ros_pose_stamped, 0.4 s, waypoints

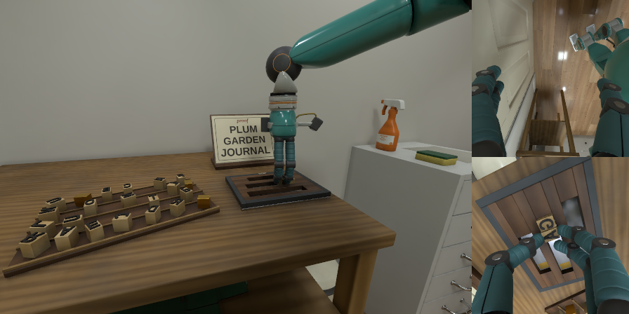R 398 -453 33, -5 1 -100, -66 75 3, 14, tips 0 -17 145, 12 17 147, -12 12 146. L 194 339 275, 1 0 -100, -50 -87 -1, 126, tips 0 75 145, 12 -74 147, -12 -74 147. Base. Head -46 16. Camera 169 -67 201, 67 -69 -27, -72 -70 0
right_pose: {position: {x: 0.3984, y: -0.4526, z: 0.0333}, orientation: {x: 0.350, y: -0.936, z: -0.011, w: 0.021}}
right_gripper: {position: 0.0139}
right_thumb: {thumb_x: 0.0000, thumb_y: -0.0167, thumb_z: 0.1451}
right_index: {index_x: 0.0115, index_y: 0.0169, index_z: 0.1468}
right_middle: {middle_x: -0.0115, middle_y: 0.0117, middle_z: 0.1457}
left_pose: {position: {x: 0.1936, y: 0.3391, z: 0.2752}, orientation: {x: -0.966, y: 0.260, z: -0.003, w: 0.003}}
left_gripper: {position: 0.1261}
left_thumb: {thumb_x: 0.0000, thumb_y: 0.0751, thumb_z: 0.1454}
left_index: {index_x: 0.0115, index_y: -0.0741, index_z: 0.1465}
left_middle: {middle_x: -0.0115, middle_y: -0.0741, middle_z: 0.1465}
base: {forward: 0.0000, left: 0.0000, turn_left: 0.000}
head: {pan: -0.799, tilt: 0.276}

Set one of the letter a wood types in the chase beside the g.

right_pose: {position: {x: 0.3983, y: -0.4524, z: 0.0333}, orientation: {x: 0.351, y: -0.936, z: -0.011, w: 0.021}}
right_gripper: {position: 0.0195}
right_thumb: {thumb_x: 0.0000, thumb_y: -0.0201, thumb_z: 0.1454}
right_index: {index_x: 0.0115, index_y: 0.0202, index_z: 0.1469}
right_middle: {middle_x: -0.0115, middle_y: 0.0147, middle_z: 0.1457}
left_pose: {position: {x: 0.1935, y: 0.3391, z: 0.2752}, orientation: {x: -0.966, y: 0.260, z: -0.003, w: 0.003}}
base: {forward: -0.0001, left: -0.0001, turn_left: 0.000}
